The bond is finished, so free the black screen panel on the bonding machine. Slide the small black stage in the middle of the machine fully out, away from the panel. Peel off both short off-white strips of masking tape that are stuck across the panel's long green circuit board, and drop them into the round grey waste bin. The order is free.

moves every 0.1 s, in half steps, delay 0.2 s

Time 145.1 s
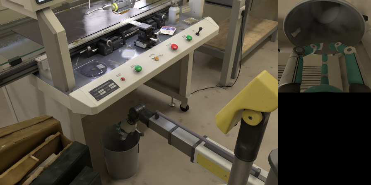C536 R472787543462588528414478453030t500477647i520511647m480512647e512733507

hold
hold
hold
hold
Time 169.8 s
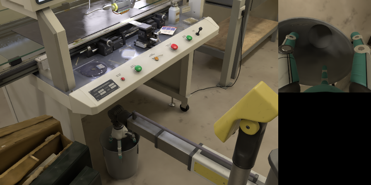C536 R470801533506600499411505456142t500418646i572541647m429541647e484739516

R500458500e500462500
R500444500e500454500
R500438500e500450500
R500438500e500452500
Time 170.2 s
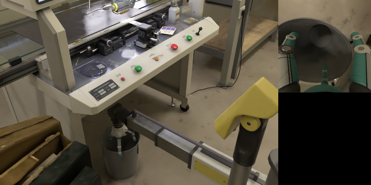C536 R469797533506600499411505456142t500418646i572541647m429541647e484735516

R500438500e500452500
R500442500e502452500
R500450500e502452498
R500468500e502468498
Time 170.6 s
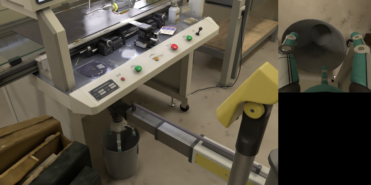C536 R469786533506600499411505456142t500418646i572541647m429541647e484725516

hold
hold
hold
hold
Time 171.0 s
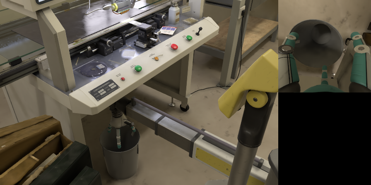C536 R469780533506600499411505456142t500418646i572541647m429541647e484718516

R507500497502500502500
R515500492503500505500
R529500482505502507500
R542500476507502509500
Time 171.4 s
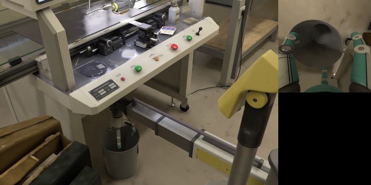C536 R470780532505600499410504456142t500418646i572541647m429541647e485718516

R557498466510500514500
R570498459514500518500
R579494455517500521500
R583492453517500521500
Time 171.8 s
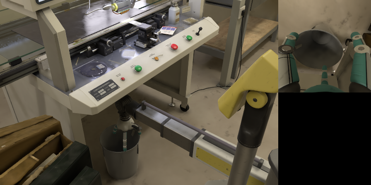C536 R479780527497600505410500456142t500418646i572541647m429541647e496718509

R584490451517500521500
R584488451515500520500
R581486453516500518500
R577486456516500518500
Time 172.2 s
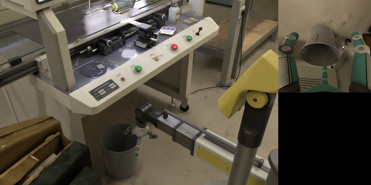C536 R495778518483597517411492456142t500418646i572541647m429541647e520718492

R566486463514500516500
R551488471510500512500
R533490480507500507500
R522494489503500505500
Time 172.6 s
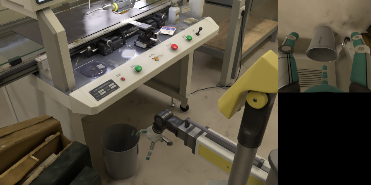C536 R509775510471592526412485454142t500418646i572541647m429541647e542719477

R511496495502500502500
R504500499
hold
hold
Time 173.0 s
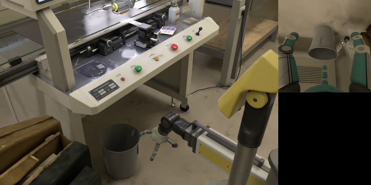C536 R513774508468591528413484454142t500418646i572541647m429541647e549718472

hold
hold
hold
hold
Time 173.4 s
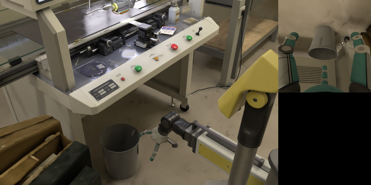C536 R513774508469591528413484454142t500418646i572541647m429541647e549718472

hold
hold
hold
hold
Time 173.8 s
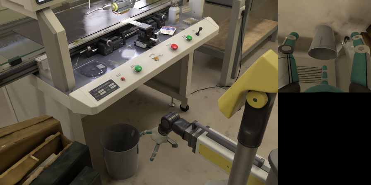C536 R513774508469591528413484454142t500418646i572541647m429541647e549718472

done
